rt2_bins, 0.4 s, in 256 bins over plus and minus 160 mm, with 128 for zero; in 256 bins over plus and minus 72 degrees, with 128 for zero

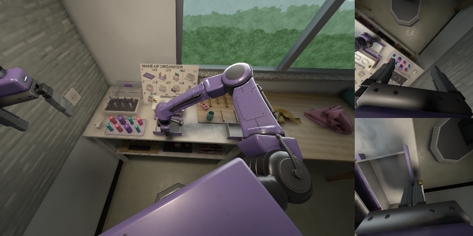R 470 -131 68, -1 0 -100, -87 49 0, 5. L 438 209 469, 0 0 -100, 0 100 0, 94. Base. Head -26 54. Camera 116 -31 727, 52 -25 -81, -43 -90 0

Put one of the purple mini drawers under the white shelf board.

0 135 126 128 128 128 128 254 128 128 128 128 128 128 0 128 128 128 128 128
